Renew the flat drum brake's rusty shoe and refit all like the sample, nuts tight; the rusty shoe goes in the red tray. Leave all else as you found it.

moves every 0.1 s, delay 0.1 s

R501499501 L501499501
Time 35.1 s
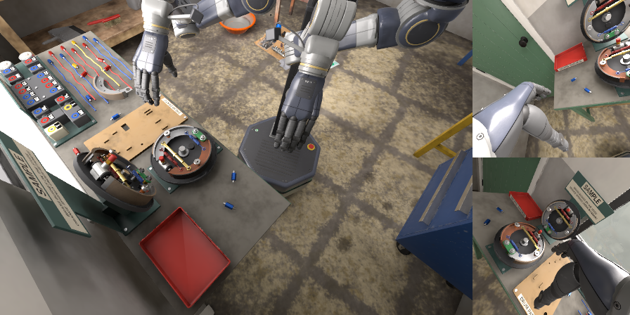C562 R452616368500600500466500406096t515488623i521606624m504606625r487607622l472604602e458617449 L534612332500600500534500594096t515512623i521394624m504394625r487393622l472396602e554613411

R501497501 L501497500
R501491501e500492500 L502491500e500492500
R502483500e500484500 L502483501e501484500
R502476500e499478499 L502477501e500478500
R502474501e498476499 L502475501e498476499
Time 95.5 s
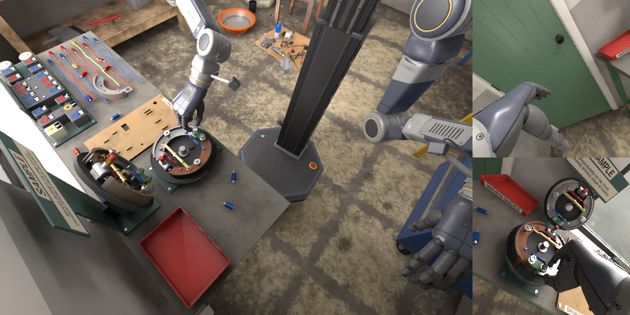C562 R471641353497600497431496428006t514533624i516563625m507544574r490541566l478540559e454584444 L593619262483596476556529577096t515512623i521394624m504394625r487393622l472396602e614630348

R511499489
R505500486i500495499e497501482
R497500488t500499500i500495499
R490499492i500498500
R487499500i500500501
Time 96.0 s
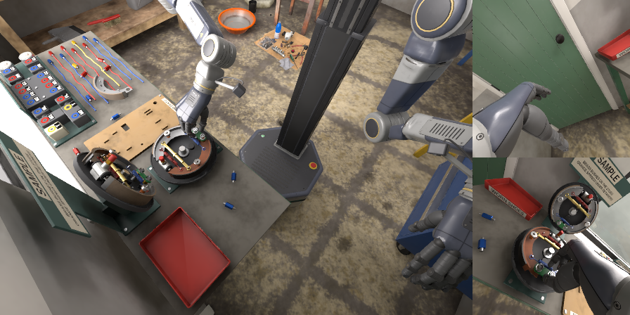C562 R473641347497600498431496428007t515531624i515562625m507544574r490541566l478540559e453586437 L593619261483596476556530577096t515512623i521394624m504394625r487393622l472396602e614630348

R487499507i500501500
R489500513
R494500516t494505499
R501500515t493507498
R510500509
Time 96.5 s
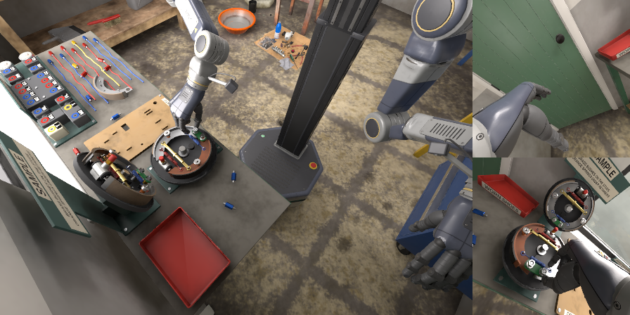C562 R469641352497600497430496428009t515530625i515563625m507544574r490541566l478540559e454584443 L593619262483596476556530577096t515512623i521394624m504394625r487393622l472396602e614630348

R515499502t500501500e499503494
R515499495t501499500e497504486
R511499489t501499501
R506500485i501495499
R497500488
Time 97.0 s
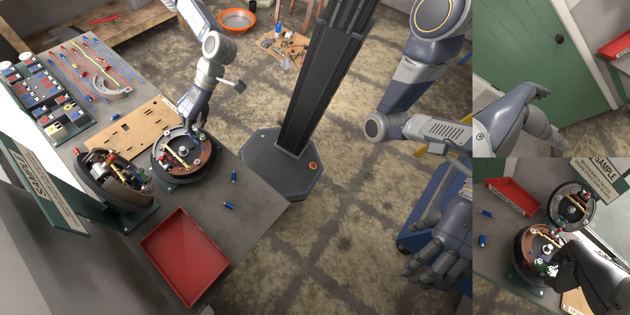C562 R474641350497600497431496428008t514531624i515565626m507544574r490541566l478540559e454586440 L593619262483596476556529577096t515512623i521394624m504394625r487393622l472396602e614630348

R490499493i500499500
R486499500
R486499507
R489499513
R494500516t494505498e502494517
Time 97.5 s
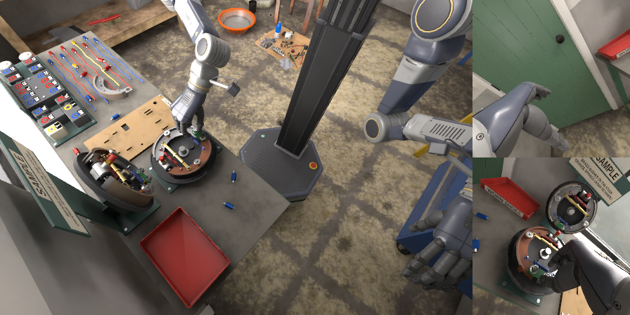C562 R470640348498600497431497428012t521526626i515563625m507544574r490541566l478540559e454586439 L593619262483596476556530578096t515512623i521394624m504394625r487393622l472396602e614630348

R501500514t493507498e502496512
R510500509e502502504
R515499502t500501500e500505495
R515499495t502499500
R511500489
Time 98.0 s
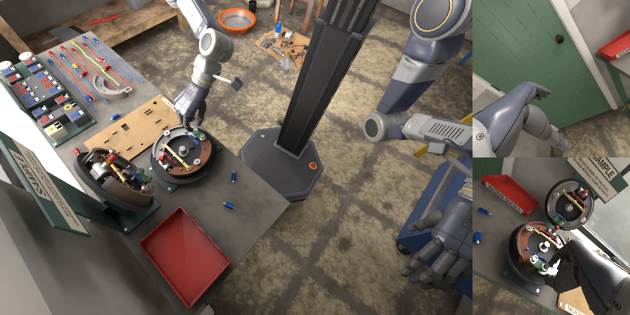C562 R472640353497600497430496428007t514532624i515565626m507544574r490541566l478540559e455585443 L593619262483596476556529577096t515512623i521394624m504394625r487393622l472396602e614630348

R506500486i501496499
R497499488i501495499
R490499493i500499500
R486499500
R487499507
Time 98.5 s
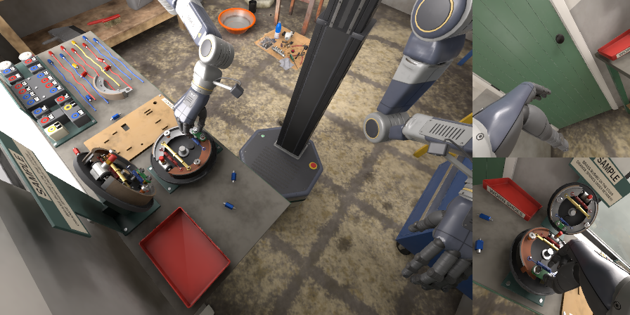C562 R471640347498600497431496428009t518529624i516563625m507544574r490541566l478540559e454587438 L593619262483596476556529577096t515512623i521394624m504394625r487393622l472396602e614630348

R489500513t497502500e500492516
R494500516t493504500
R501500514t492506499
R510500510
R514499503t500501500
